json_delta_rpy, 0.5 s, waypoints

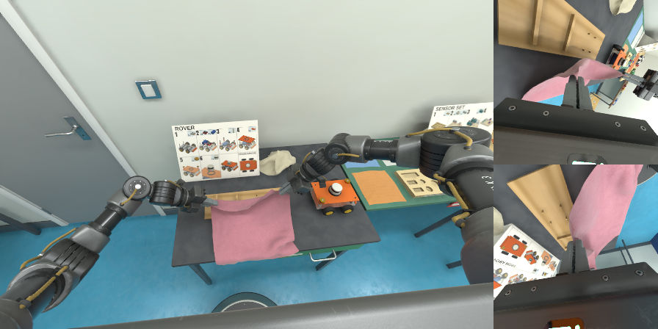R 527 -188 965, 1 52 -85, -100 3 0, 2. L 508 92 940, 13 -72 -68, 12 -67 73, 2. Base. Head -5 50. Camera 127 -7 1628, 64 -6 -77, -9 -100 0

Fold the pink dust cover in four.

{"right": {"position": {"x": 26.5, "y": 0.0, "z": -20.5}, "rotation": {"roll": -1.3, "pitch": 0.0, "yaw": 0.0}, "grip": 0.00}, "left": {"position": {"x": 24.8, "y": 0.6, "z": -17.5}, "rotation": {"roll": 1.7, "pitch": 0.5, "yaw": 0.0}, "grip": 0.00}, "base": {"forward": -0.1, "left": 0.0, "turn_left": 0.0}}
